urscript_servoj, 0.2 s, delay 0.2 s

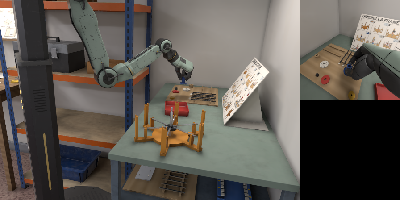R joints 4 11 110 0 -77 42, 676 -3 129, 27 38 -89, 81 -59 -1, 3, tips 20 41 148, 22 72 150, 8 54 76, -13 51 68. Torso joints 699. Base. Camera -207 -1142 470, 47 82 -32, 87 -49 3
servoj([0.0734, 0.1929, 1.9198, -0.0007, -1.3384, 0.7279])
rq_move(248)
set_thumb([0.020, 0.041, 0.148])
set_index([0.022, 0.072, 0.150])
set_middle([0.008, 0.054, 0.076])
set_ring([-0.013, 0.051, 0.068])
set_torso([0.699])
set_base([0.000, 0.000, 0.0000])

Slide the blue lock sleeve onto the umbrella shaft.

servoj([0.2474, 0.0523, 2.1617, -0.0266, -1.4512, 0.7609])
rq_move(255)
set_thumb([0.022, 0.052, 0.145])
set_index([0.023, 0.062, 0.146])
set_base([0.000, 0.000, 0.0003])
